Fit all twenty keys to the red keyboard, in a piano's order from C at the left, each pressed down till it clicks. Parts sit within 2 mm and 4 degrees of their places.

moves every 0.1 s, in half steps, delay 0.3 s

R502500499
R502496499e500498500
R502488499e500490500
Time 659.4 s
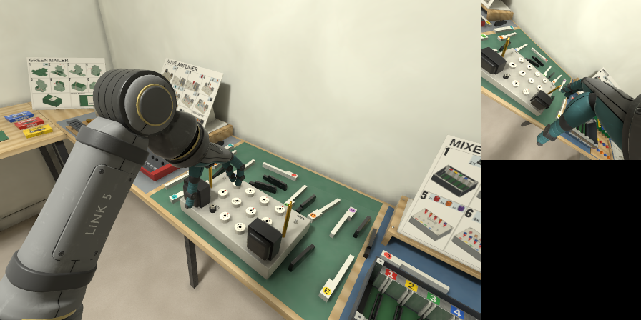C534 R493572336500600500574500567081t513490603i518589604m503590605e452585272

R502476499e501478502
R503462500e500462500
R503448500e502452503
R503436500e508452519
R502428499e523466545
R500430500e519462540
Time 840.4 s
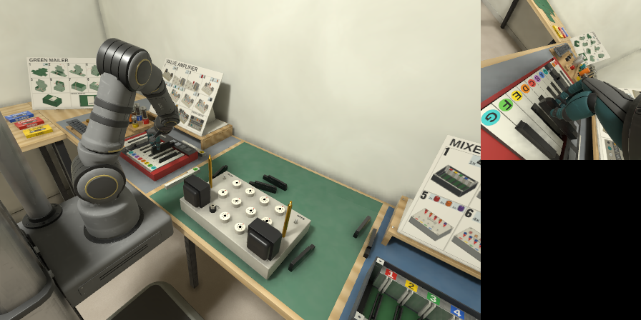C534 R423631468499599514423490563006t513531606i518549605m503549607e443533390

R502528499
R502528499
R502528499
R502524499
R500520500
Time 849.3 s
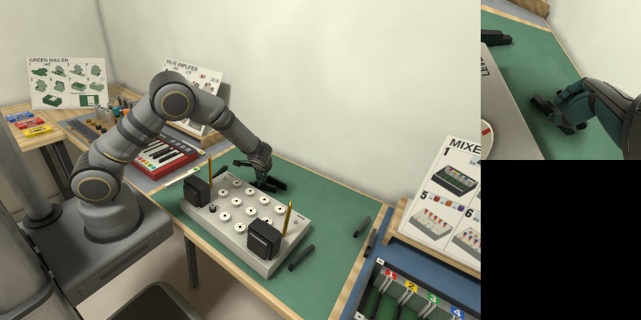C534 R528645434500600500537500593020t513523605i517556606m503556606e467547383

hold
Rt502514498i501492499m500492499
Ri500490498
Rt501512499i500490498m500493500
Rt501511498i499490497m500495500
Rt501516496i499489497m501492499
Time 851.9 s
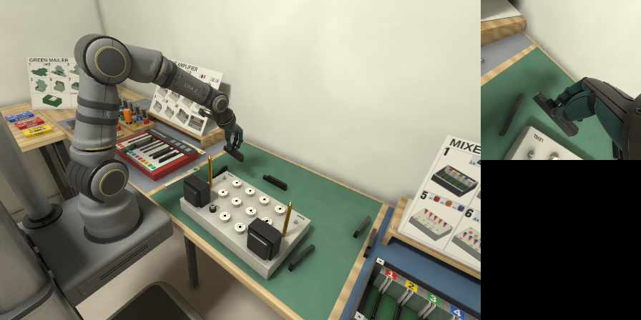C534 R497616448490599492576512563004t513532605i518550606m503549607e434530386

R318498589502590496500
R315498589501590492500
R312498588502592489500
R309498588500590486500
R311500586498590484500
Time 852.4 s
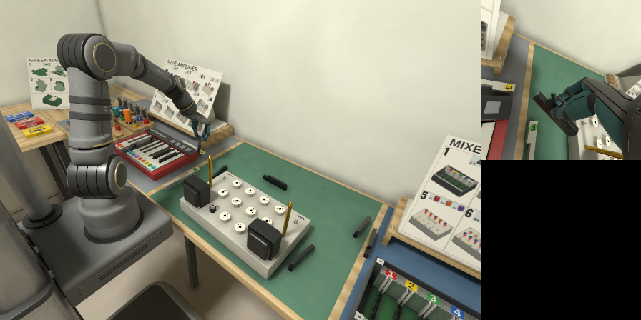C534 R464616465485599498598515514004t513533605i518550606m503549607e424530391

R323506580496582484500
R344516570494574485500
R380546552493556487500
R418576534494538492500
R456586517
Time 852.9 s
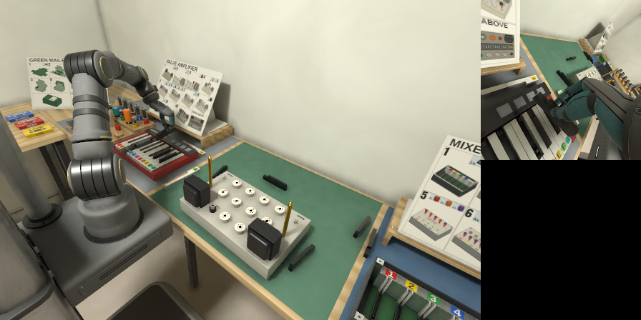C534 R429616482496600503591505458004t513533605i518550606m503549607e410543411

R481576508500510500500
R495548503
R500524500
hold
R502502499500500500500
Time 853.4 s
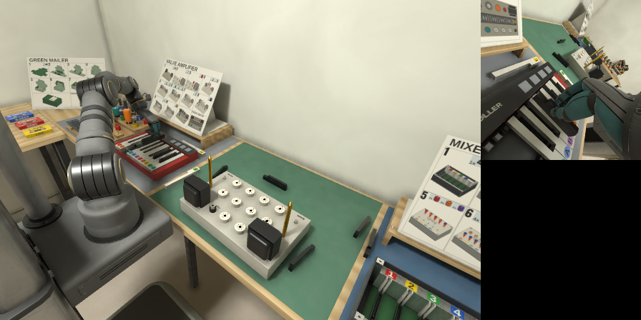C534 R416629487501600500580499439004t513533605i518550606m503549607e403563425

hold
hold
hold
hold
hold
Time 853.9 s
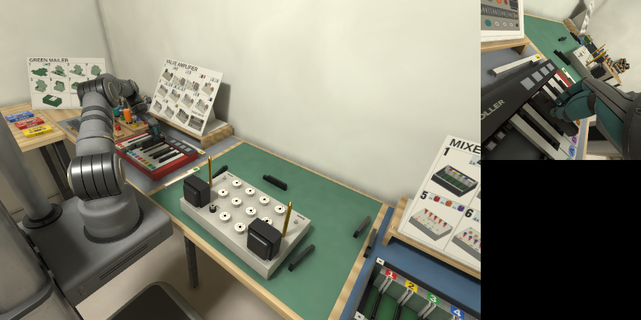C534 R416631487501600501579500439004t513533605i518550606m503549607e403564426

hold
hold
R503498498
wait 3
R500508500498496497500
R500516500497494495500
R500526500498492494500
R500528500499494496500
R500530497
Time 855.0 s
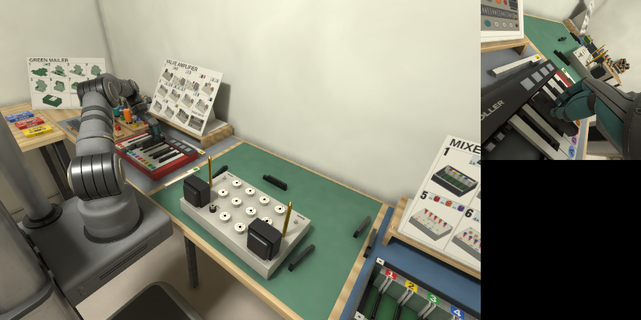C534 R416631487501600501579500439004t513533605i518550606m503549607e403564426

R502528499499498498500
R502526499
R502522499
R502516499
R502510499
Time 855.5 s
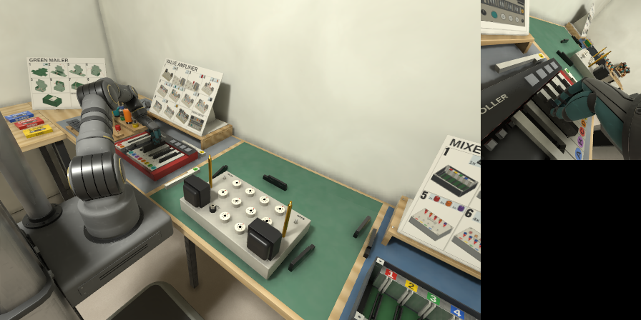C534 R416636487504600499582496442004t513533605i518550606m503549607e402566426

hold
hold
hold
hold
hold
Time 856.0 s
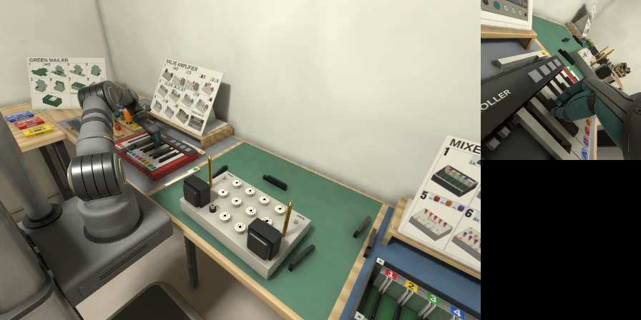C534 R416639487504600499582496442004t513533605i518550606m503549607e402568427

Rt499503498i500494498m501494497
Rt500499500i500499500m500499500
Ri500501500m500501500
Rt500501500i500503500m500503500
Rt500500499i500503500m500503500
Rt500498500i500503500m500503500
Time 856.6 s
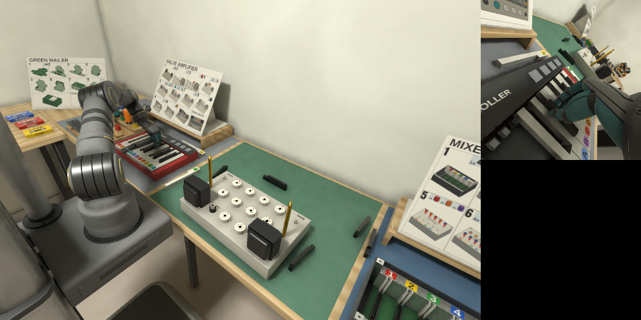C534 R416639487504600499582496442008t513529605i518550606m503549607e402568427

Rt499493499i500506499m500505499
Rt499494500i500503500m500503499
Rt500496500i500500499
Rt500499500i500498500
hold
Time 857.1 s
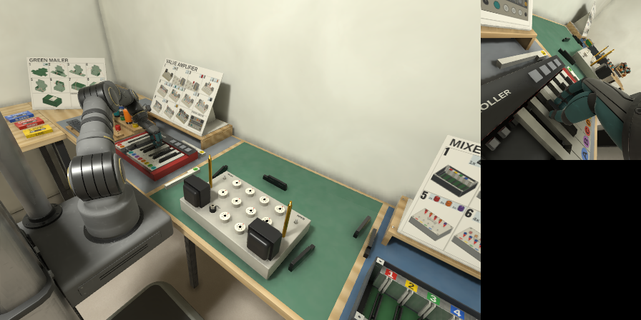C534 R416639487504600499582496442016t513526605i518556605m503554606e402568427

Rm500499499
R502492499501502502500
R500478500503502505500
R496472501505506511500
R488474501510510517500
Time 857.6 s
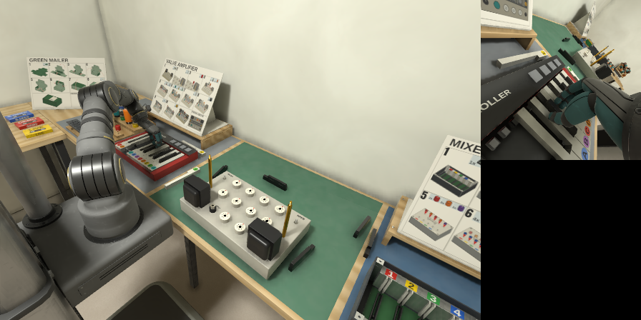C534 R416639487504600499582496442018t513524605i518554605m503554605e402568427

R484486502511512519500
R484500502510510517500
R488510501507506513500
R494518499503504508500
R499518498
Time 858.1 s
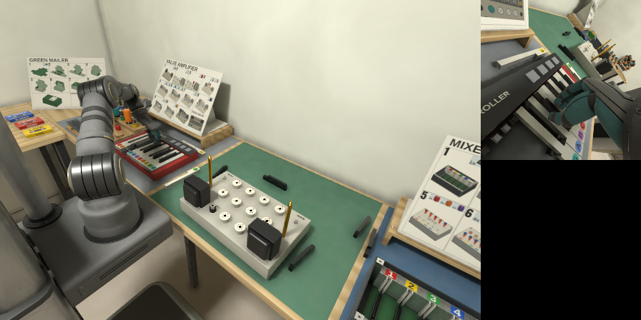C534 R413636488496600504579506438017t513524605i518554605m503554605e403564426

hold
R500512500
hold
Ri500503501m501501501
hold
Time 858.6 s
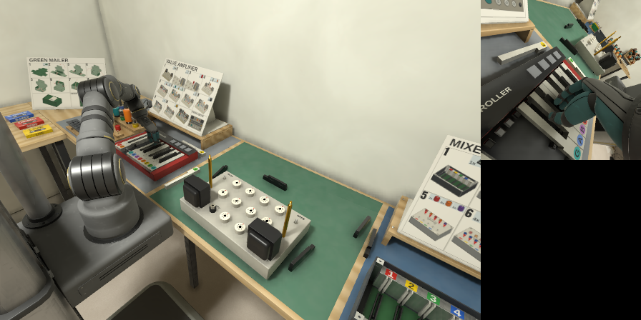C534 R412637488492600507577510437016t513524605i518552605m503554605e404563426

Ri500503501
R500506500t500503499i499500500m500499500
R502498499500500500500t501512497i500494499m500497499
R502486499t502520493i499488496m500494498
R502472499t503524490i499484494m500492497
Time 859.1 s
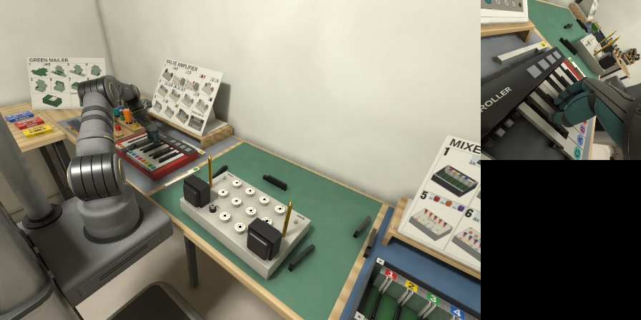C534 R412637488493600506577510437017t513524605i518553605m504554605e404564426

R507438500500494500500t502515493
R513398498500484500500t499488504i501506502m500503502
R524378500500462500500t499486505
R540382498500436500500i501505502
R556412499500410500500
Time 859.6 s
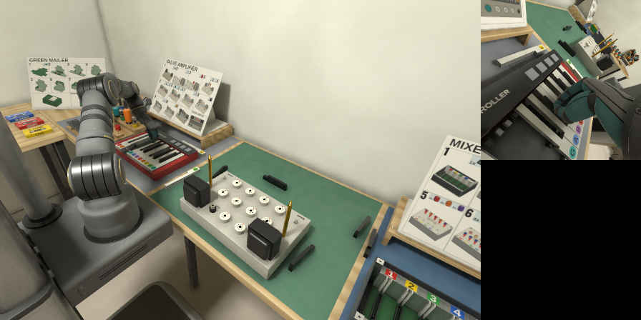C534 R412634488493600506577510437000t513540600i517546603m504546602e404562425

R568446498500388500500t500498500
R575474498500376500500
R578490498500370500500
R579498497500366500500
R576500497500366500500
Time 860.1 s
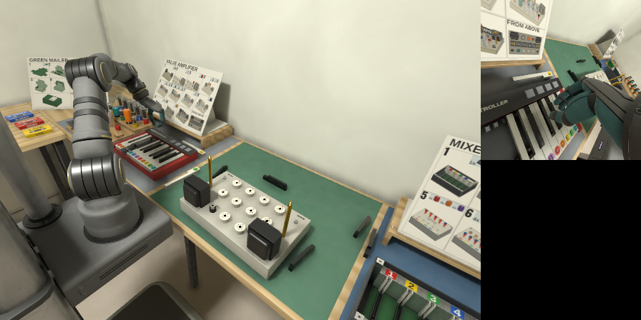C534 R421615488490599502598510481012t512527604i518552605m504551605e407547415

R576500497500366500500
R574498496500368500500
R575498498502372499500
R575496498502376499500
R573496499504380499500
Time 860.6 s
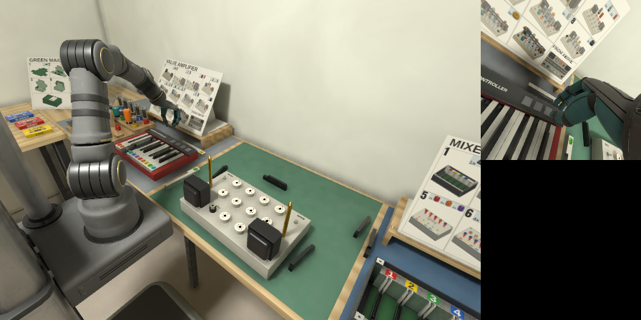C534 R434614487491599494582511556012t512527604i518552605m504551605e418535401

R575496498503380500500
R576496500503376500500
R576496500503372500500
R576500500504370502500
R570522499504380502500
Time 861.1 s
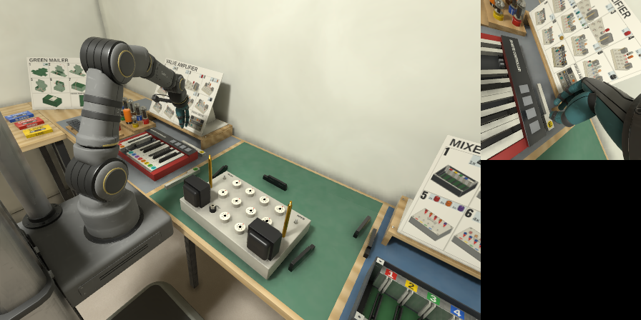C534 R449614486499599488508512599013t512527604i518552605m504551605e432533396

R564550496504396502500
R546594496503424500500
R530622498503452500500
R516618498500474500500
R506592498
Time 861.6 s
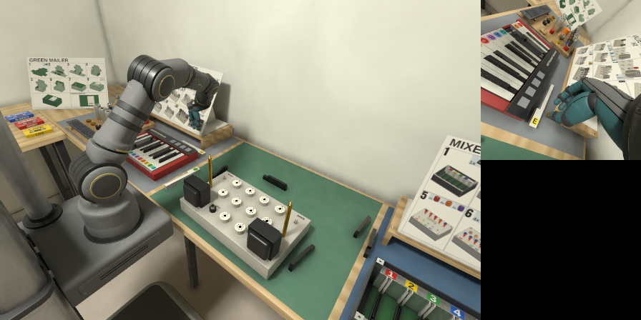C534 R462618487507599492436511576013t512527604i518552605m504551605e451543402

R503554498
hold
hold
hold
hold
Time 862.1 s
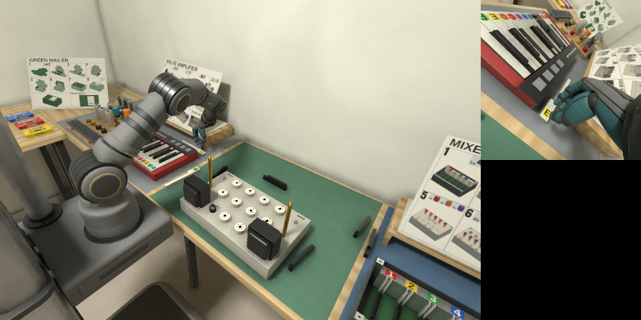C534 R465636486508599493424510564013t512527604i518552605m504551605e460555408

hold
R498510501
R498522501
R497534502
R498538501
R500536500
R501532502
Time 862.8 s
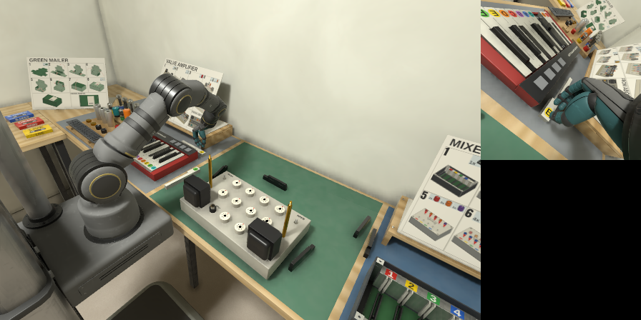C534 R465638487508599493424511565013t512527604i518552605m504551605e460556408

R500524500
R502516499
R503508498
R508504497
R517504493
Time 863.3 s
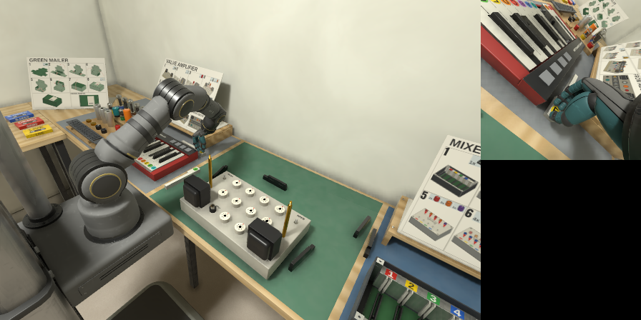C534 R465645487508599493424511565013t512527604i518552605m504551605e461559410

R528504487
R536504482
R542504480
R544504479
R542504480i500499500
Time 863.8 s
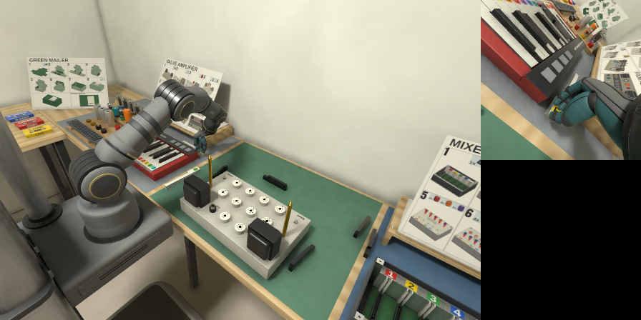C534 R466646487508599493424510565012t512527604i518552605m504551605e462560410

R533504484
R523504488
hold
hold
hold
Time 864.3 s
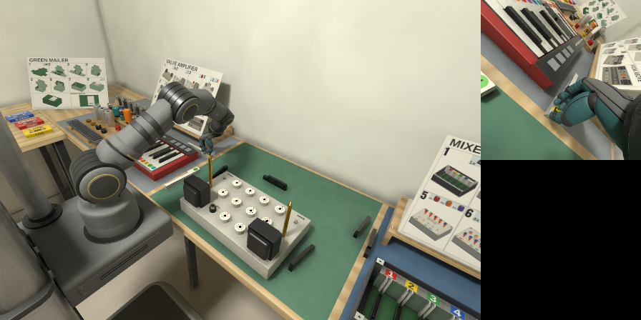C534 R473646483508599493424510565012t512527604i518552605m504551605e465560408

Ri499501500
R503502498m499501500
Ri500502501
Ri500502501
Rt500497500i500506501m500504500
R500498500t500496500i500507500m500505500
R500490500i500508500
R498476501i500508501
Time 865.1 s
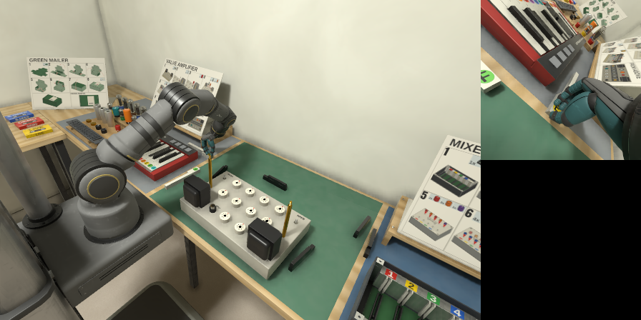C534 R475646482508599493424510565012t512527604i517551605m503552605e465560407

R498458501500504500500i500504501
R498434504500514503500i500499500m501500500
R496416508498530504500i500497499
R490426514495558506500
R486448522493586507500i500498500
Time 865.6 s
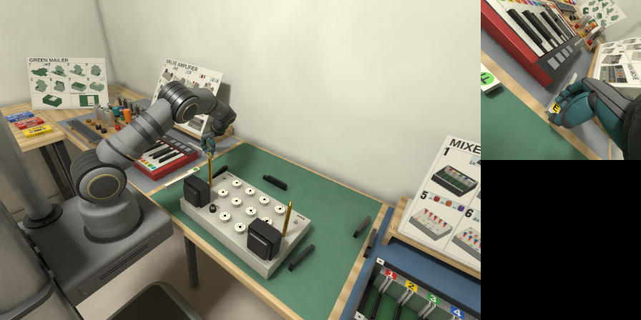C534 R475644482508599493424511565022t512523604i517559606m503557605e464559407

R483474527492610513500
R482488530493626515500
R481496531496634518500
R481498531498636518500
R481498528503630518500
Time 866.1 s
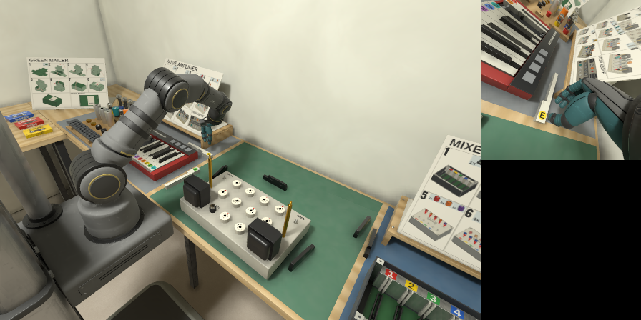C534 R473632484502599489448511584021t512523604i517557605m504557605e458550404

R483500524506620515500
R487514519507596513500
R490532514506570508500
R496546508503542505500
R498550504
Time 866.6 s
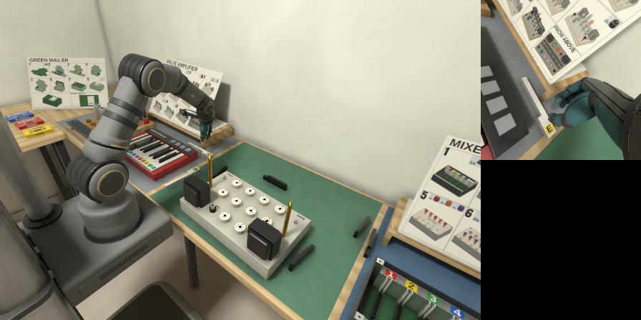C534 R468631491480598495536512593021t512523604i517556605m504557605e443542406

R500538500
hold
hold
hold
hold
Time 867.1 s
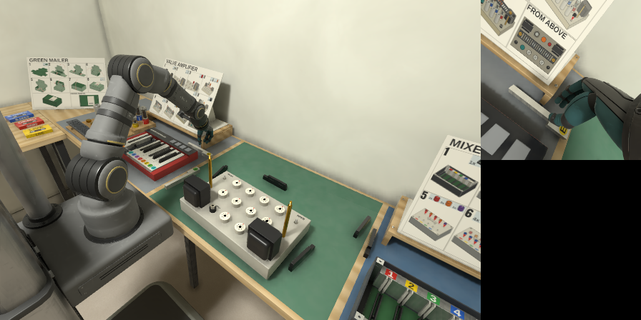C534 R466638493476597504562512578021t512523604i517556605m504557605e436544412

R500516500500498500500
R499534498
R499546498
R499548498
R500538500
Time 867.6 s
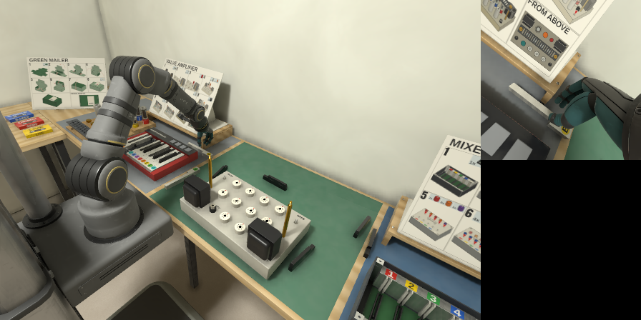C534 R466640493476597504562512577021t512523604i517556605m504557605e436545412

R500528500
R502516499
hold
hold
hold
